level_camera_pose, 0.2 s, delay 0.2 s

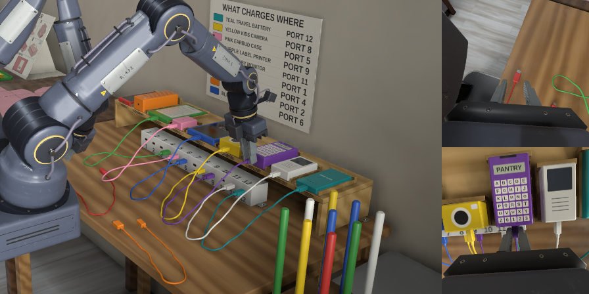R 106 569 1436, 19 97 16, 64 0 -77, 13. L -405 633 1518, -45 83 33, 58 0 81, 36. Base. Camera 696, 2 35 94, 100 -5 0
R527642609519597516564500423013 L399658630455583533558500581036 B500500500

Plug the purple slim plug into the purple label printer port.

R528642610520596517564500423000 L399658630455583532558500581036
